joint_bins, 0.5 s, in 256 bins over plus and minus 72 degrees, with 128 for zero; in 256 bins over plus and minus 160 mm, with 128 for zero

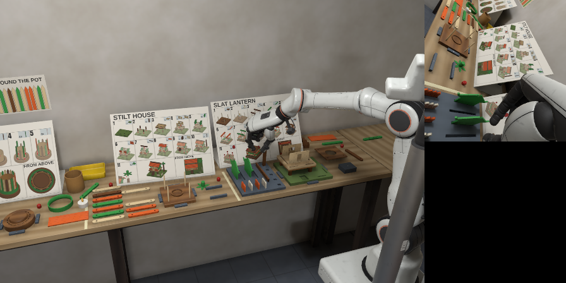R joints -16 4 103 18 41 -77, 632 232 140, 27 -9 -96, 51 85 6, 6, tips 22 46 176, 22 86 178, 9 62 105, -14 58 93, -30 55 85. Torso joints 312. Base. Camera -592 793 871, 85 -25 -46, -29 -96 -1

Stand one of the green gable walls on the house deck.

133 144 116 146 153 72 12 128 128 128 128 128 128 128 128 128 128 128 128 128 128 128 128 128 128 128
